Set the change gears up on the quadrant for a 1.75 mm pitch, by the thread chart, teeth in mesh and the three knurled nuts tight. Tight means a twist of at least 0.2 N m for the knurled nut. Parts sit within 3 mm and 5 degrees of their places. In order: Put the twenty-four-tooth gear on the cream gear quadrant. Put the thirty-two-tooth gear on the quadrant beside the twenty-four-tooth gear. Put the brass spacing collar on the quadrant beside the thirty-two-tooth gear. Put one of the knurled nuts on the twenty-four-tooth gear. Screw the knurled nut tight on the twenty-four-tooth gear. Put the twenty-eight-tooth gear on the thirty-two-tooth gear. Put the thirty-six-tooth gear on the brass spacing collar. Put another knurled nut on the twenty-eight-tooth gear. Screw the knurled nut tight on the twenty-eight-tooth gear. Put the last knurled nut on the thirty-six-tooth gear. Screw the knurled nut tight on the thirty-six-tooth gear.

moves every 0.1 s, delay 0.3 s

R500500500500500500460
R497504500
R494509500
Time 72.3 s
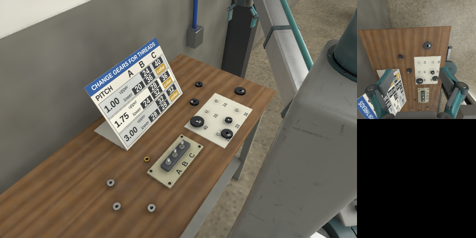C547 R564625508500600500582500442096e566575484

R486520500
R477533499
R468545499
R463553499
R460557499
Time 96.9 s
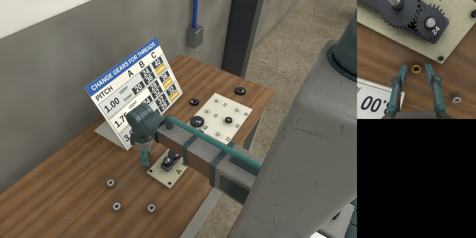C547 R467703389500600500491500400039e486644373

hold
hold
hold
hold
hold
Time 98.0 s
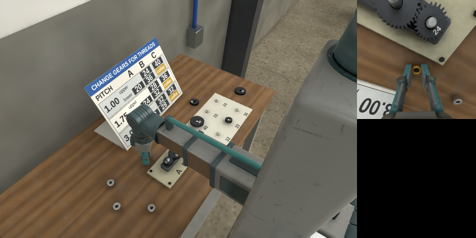C547 R467704389500600500491500400021e486645373

R504447502500496500500
R508449502500493500500
R514462504500488500500
R522476506500481500500
R535488511500470500500
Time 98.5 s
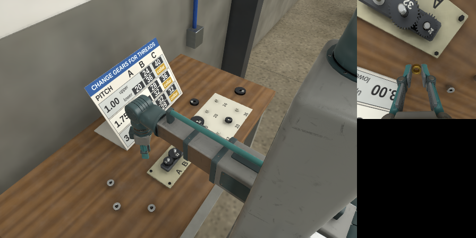C547 R468692389500600500492500400021e487634373

R548496515500458499500
R559499519500449499500
R564501520500445499500
R559504519500448500500
R551507516500455500500
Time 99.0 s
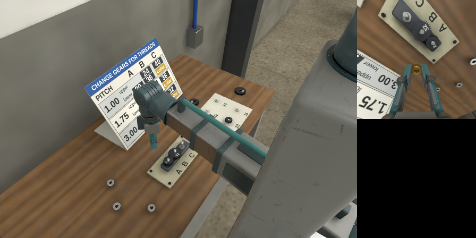C547 R477682392500600500522500402021e496626375

R536509511501468500500
R522510507501480499500
R511508503
hold
hold
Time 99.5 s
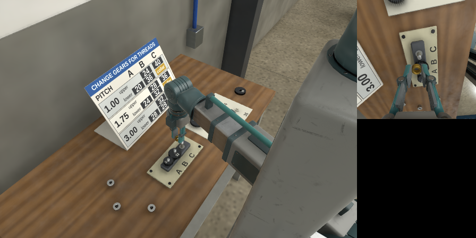C547 R499683400500600499576500435021e515627380

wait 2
R500501500
R500503500
R500504501
R500505501
R500506500
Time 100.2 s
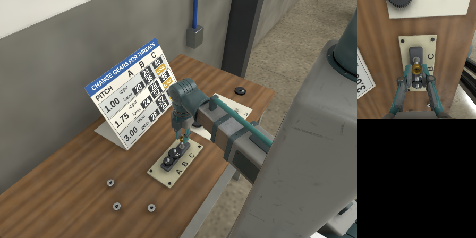C547 R502685400501600500581500442021e517629380

R500506500
R500507500
R499507500
R500508500
R500508500
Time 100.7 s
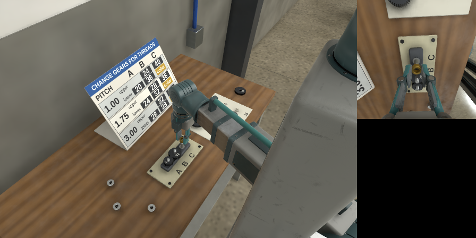C547 R502687400501600500581500442021e517631381

R500507500
R500507500
R500507500
R500507500
R500507500
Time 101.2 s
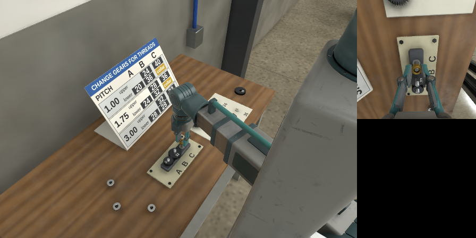C547 R502690400501600500581500442021e516633381

R500507500
R500508500
R500508500
R500507500
R500507500
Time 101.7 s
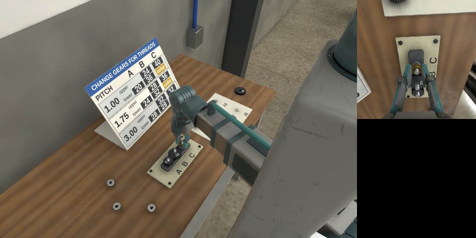C547 R502693401501600500581500442021e516635381

R500506500
hold
hold
hold
R500500500
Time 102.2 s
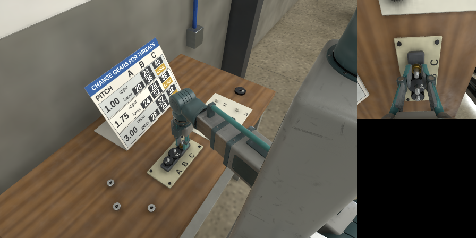C547 R502696400501600500581500442021e516638381

hold
hold
hold
R500500500500500500515
R500500500500500500509
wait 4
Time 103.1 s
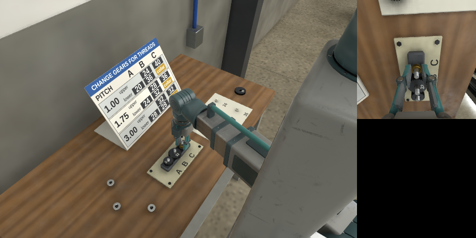C547 R502696400501600500581500442027e516638381

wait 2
R500495500
R500488500
R500477500500499500500
R499470497500498500513
R494468487500491500500
R489472475500483500500
R482479459500472500500
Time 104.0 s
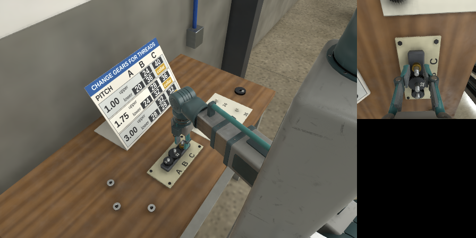C547 R502693401500600500582500442030e516635381

R477486447500464500500
R473493439499459500500
R472497435499457500500
R471499434499456500500
R471501434500455500500
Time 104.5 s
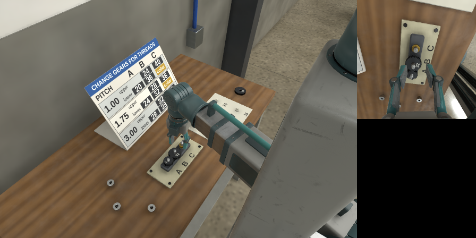C547 R498683392500600500591500459043e513627371

R471503434500455501500
R471506435499455501500
R472510437499457500500
R474515441499460500500
R478521450499466500500
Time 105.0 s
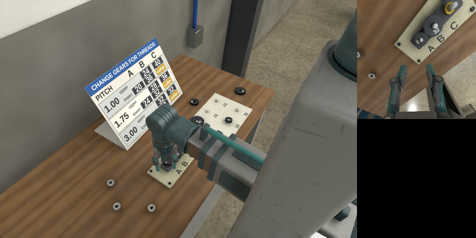C547 R486682364501600501597499523043e506627349

R484525462499474500500
R490524477499484501500
R495520488
R498512495
R499506498500499500500
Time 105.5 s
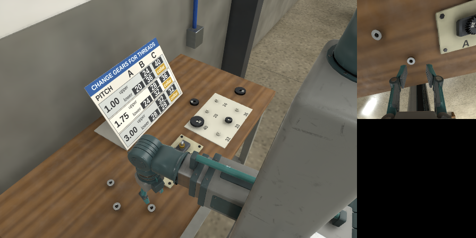C547 R477688342501600501573499568043e499631331

hold
hold
hold
R500507501
R500514501
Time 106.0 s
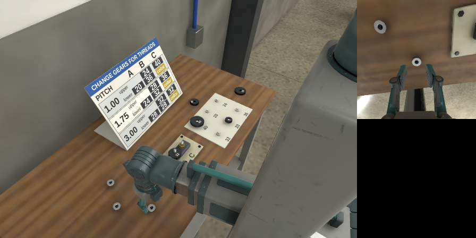C547 R476694339500600500568500573043e498635329

R500521501
R499524501
R500522500
R500517500
R500510500
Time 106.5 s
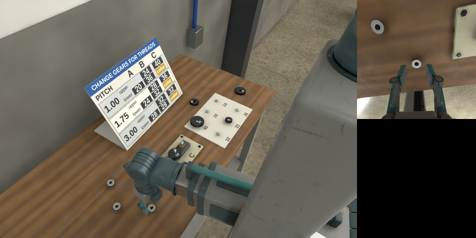C547 R475697340500600500568500573043e498638329

hold
hold
R500500500500500500472
hold
hold
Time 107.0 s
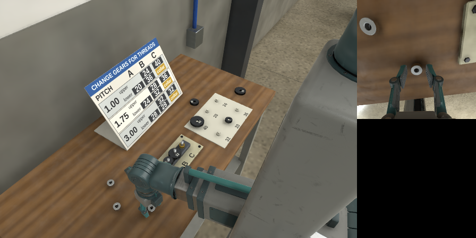C547 R475703340500600500568500573043e498643329

hold
hold
hold
hold
hold
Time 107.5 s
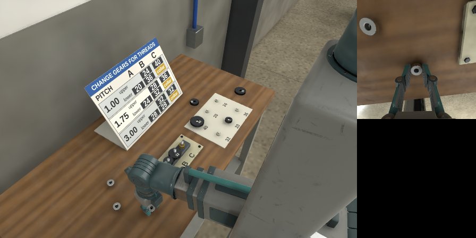C547 R475703340500600500568500573026e498643329

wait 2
R500494500
R500487500
R501472503500497500500
R502460507500493500500
R506452518500482500500
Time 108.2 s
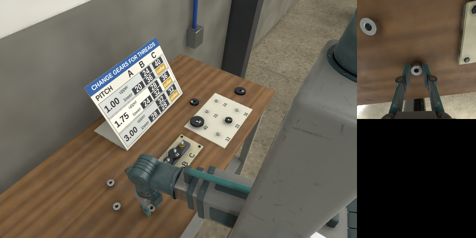C547 R475702340500600500568500573025e498643329

R510452530500471500500
R515460544500457500500
R518471554500447500500
R520482561500441500500
R521491564501438500500
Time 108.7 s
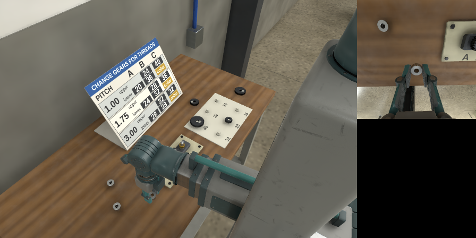C547 R477687345500600500552500585025e499632333

R521498563501439500500
R520504560501441500500
R517511551501450499500
R513516540501460499500
R508518526501474500500
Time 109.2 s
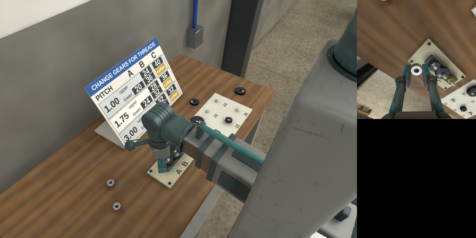C547 R485681369499600499476500597025e504625352

R505515514501486500500
R502510506
R501505502
hold
hold
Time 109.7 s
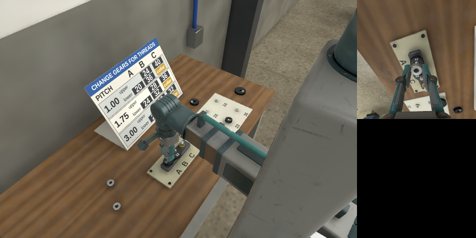C547 R489687382500600500437500578025e507630365

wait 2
R500502500
R500503500
R499505500
R499506499
R499506499
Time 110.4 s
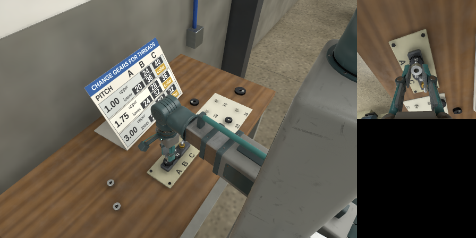C547 R489688382500600500437500577025e507631365

R500506499
R500506500
R500505500
R500504500
R500500500
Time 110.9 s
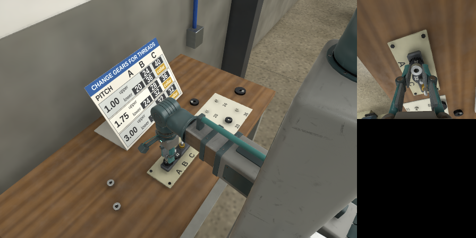C547 R488690382500600500437500577025e507632365

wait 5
R500500500500521500500
R500500500500544500500
R500500500500563500500
R500500500500570500500
R500500500500572500500
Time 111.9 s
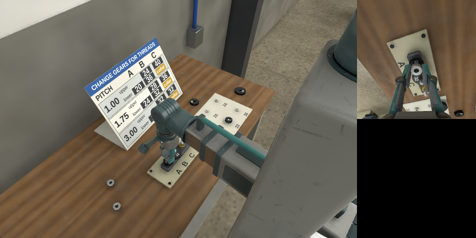C547 R489691382500600500439500579025e507633365

R500501500500573500500
R500501499500574500500
R500501499500574500500
R500501499500574500500
R500501499500574500500
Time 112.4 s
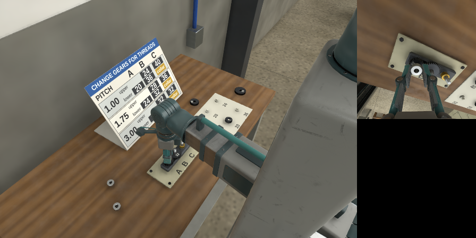C547 R489691382500600500524500597025e507633365

R500501499500574500500
R500501499500574500500
R500501499500573500500
R500501499500573501500
R499501499500574501500
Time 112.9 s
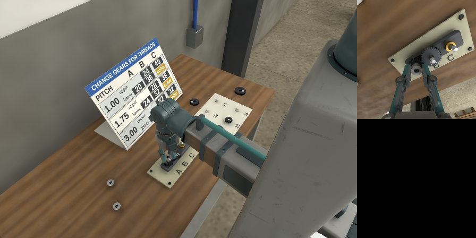C547 R489691382500600500595499532025e506633365

R499501499500574501500
R499501499499574501500
R499501499499574501500
R499501499500574501500
R499501499500574500500
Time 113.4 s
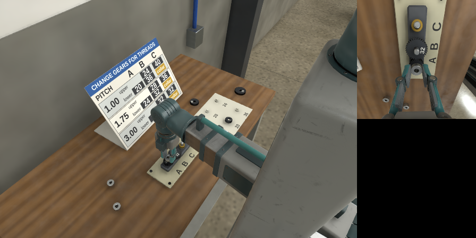C547 R489691382501600500579500438025e506633365

R499500499500574500500
R499500499500570500500
R499500499500551500500
R499500500500530500500
hold
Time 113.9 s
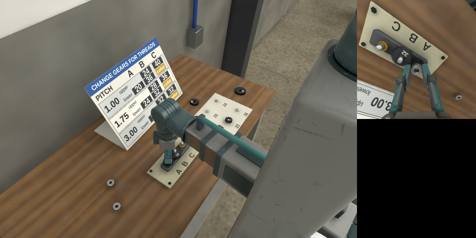C547 R489691382500600500491500400025e507633365

hold
hold
hold
R499500500500500501514
R499500500500500501508
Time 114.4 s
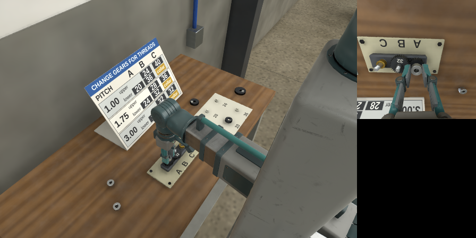C547 R489691382500600500448500415025e507633365

hold
hold
R500500500500495500500
R500500500500475500500
R500500500500451500500
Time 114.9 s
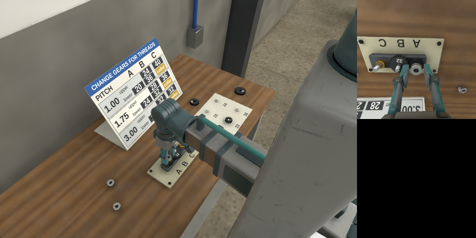C547 R488691382500600500448500415033e507633365

R500500500500432500500
R500500500500423500500
R500500500500420500500
R500500500501419500500
R500500500501419500500
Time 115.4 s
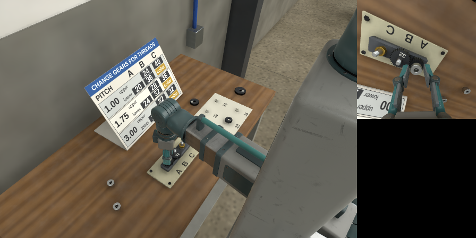C547 R488691382500600500495500400033e507633365

R500500500500419500500
R500500500500418500500
R500500500500418500500
R500500500500418500500
R500500500500419500500
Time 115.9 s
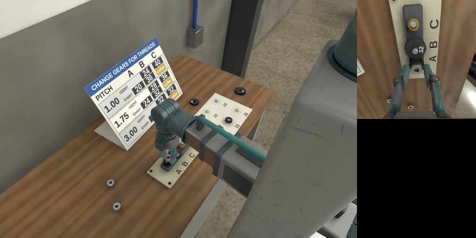C547 R488691382500600500586500449033e507633365

R500500500500419500500
R500500500500419500500
R500500500500418500500
R500500500501418500500
R500500500501418500500
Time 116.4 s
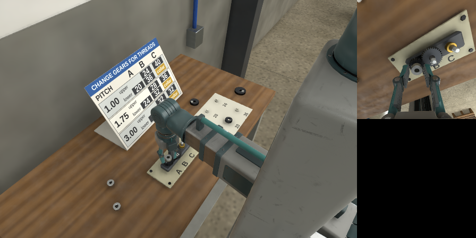C547 R488691382500600500584500554033e507633365

R500500500501418500500
R500500500500419500500
R500500500500419500500
R500500500500419500500
R500500500500418500500
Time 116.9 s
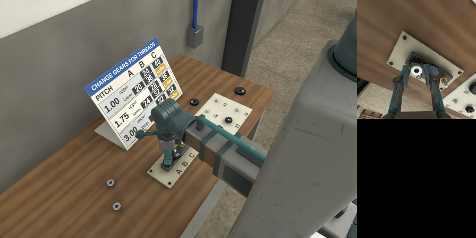C547 R489691382500600500490500599033e507633365

R500500500500418500500
R500500500500418500500
R500500500500418500500
R500500500500421500500
R500500500500436500500
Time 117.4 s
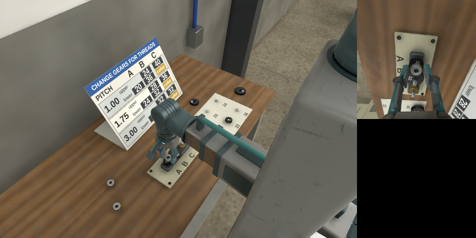C547 R488691382500600500411500546033e507633365

R500500500500455500482
R500500500500475500500
R500500500500488500500
hold
hold
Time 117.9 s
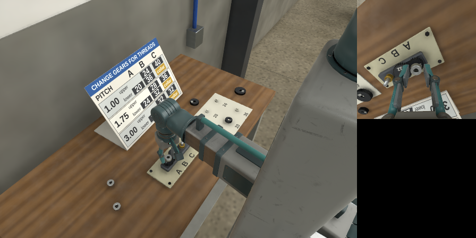C547 R488691382500600500413500450032e507633365

hold
hold
hold
R499501500500523501500
R499501500500546501500
R499501500500566500500
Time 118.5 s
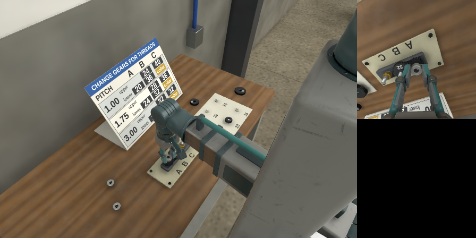C547 R489691382500600500417500445025e507633365

R499501500500574500500
R499501500500577500500
R499501500500578500500
R499501500500579500500
R499501500500579500500
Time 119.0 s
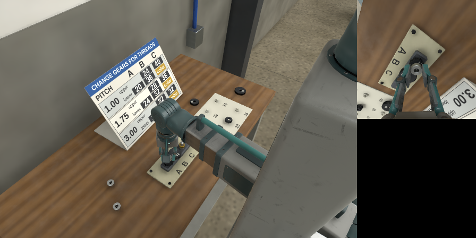C547 R489691382500600500400500497025e507633365

R499501500500578500500
R499501500500578500500
R499501500500578500500
R499501499500578500500
R499501499500579500500
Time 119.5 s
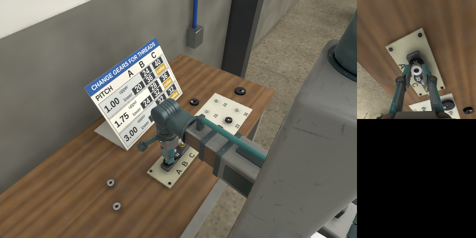C547 R489691382500600500456500590025e507633365

R500501499500579500500
R500501499500579500500
R500501499500578500500
R500501499500578500500
R499501499500578500500
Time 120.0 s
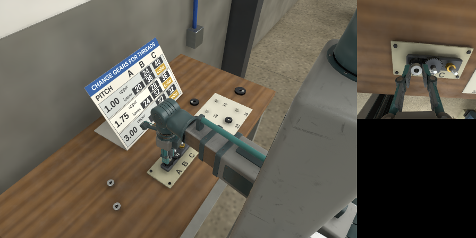C547 R489691382500600500556500583025e506634365

R499501499500578500500
R499501499500578500500
R499501499500578500500
R499501499500579500500
R499501499500579501500
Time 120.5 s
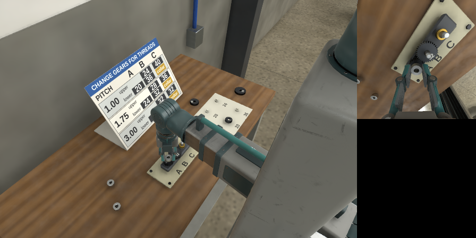C547 R489691382501600500600499494025e506634365

R499501499500578501500
R499501499500578501500
R499501499500578501500
R499501499500579501500
R499501499500575500500
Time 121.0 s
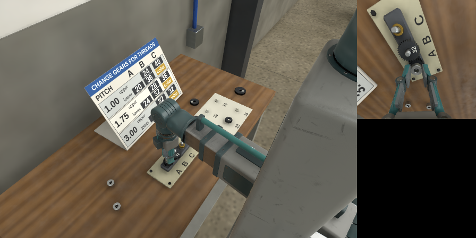C547 R489691382500600500545500411025e506634365

R499501499500555500500
R499501499500532500500
hold
hold
hold
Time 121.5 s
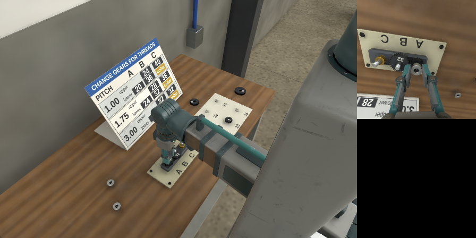C547 R489691382500600500455500411025e507634365

hold
R500500500500500500500
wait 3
R500500500500500500515
R500500500500500500508
hold
hold
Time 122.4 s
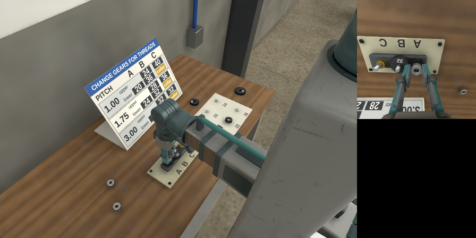C547 R489691382500600500449500414025e507634365

R500500500500499500500
R500500500500481500500
R499500500500457500500
R499500499500436500500
R499500500500425500500
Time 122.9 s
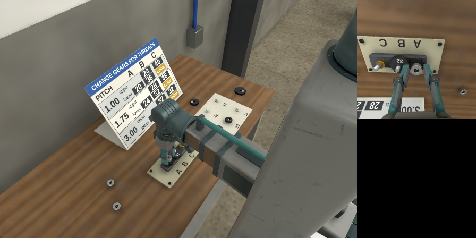C547 R489691382500600500449500414033e507634365

R500500500500420500500
R500500500500419500500
R500501500500418500500
R500501500500419500500
R500500500500418500500
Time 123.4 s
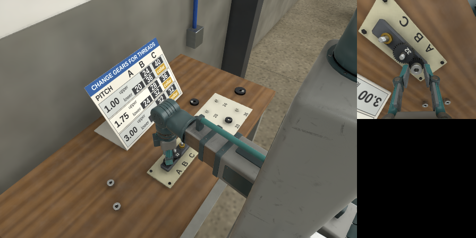C547 R488691382500600500533500406033e506634365

R500500500500418500500
R500500500500418500500
R500500500500419500500
R500500500500419500500
R500500500500419500500
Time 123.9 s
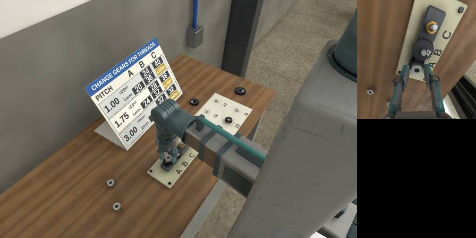C547 R488691382500600500599500487033e507634365

R500500500500418500500
R500500500500418500500
R500500500501418500500
R500500500501418500500
R500500500501419500500
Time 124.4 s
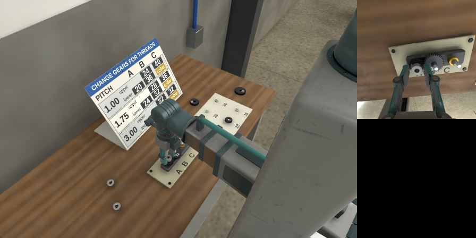C547 R488691382500600500557500582033e507634365

R500500500500419500500
R500500500500419500500
R500500500500418500500
R500500500500418500500
R500500500501418500500
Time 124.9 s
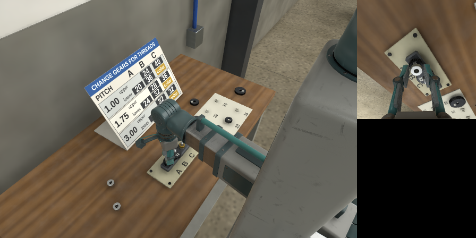C547 R488691382500600500453500588033e507634365

R500500500501418500500
R500500500501420500500
R500500500500433500500
R500500500500451500482
R500500500500471500500
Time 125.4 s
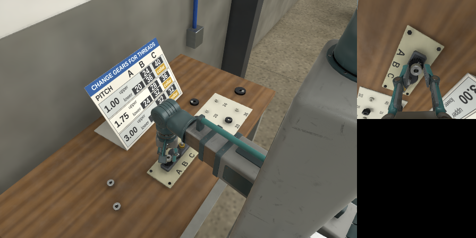C547 R488691382500600500400500497033e507634365

R500500500500485500500
hold
hold
hold
hold
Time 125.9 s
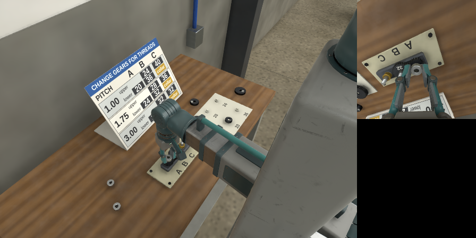C547 R489691382500600500416500446025e507634365

hold
R499500500500524500500
R499500500500547500500
R499500500500567500500
R499500500500574500500
R499500500500577500500
